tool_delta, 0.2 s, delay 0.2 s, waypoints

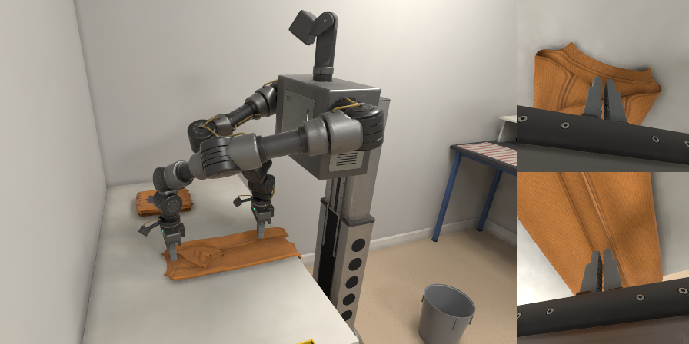R 23 677 1011, 0 100 0, -23 0 97, 5. L -274 700 902, 1 100 -1, -41 1 91, 5. Base. Camera 730, 1 39 92, 100 -2 0

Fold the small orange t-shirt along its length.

R542514479499499527522 L501498481500498471523 B500500500
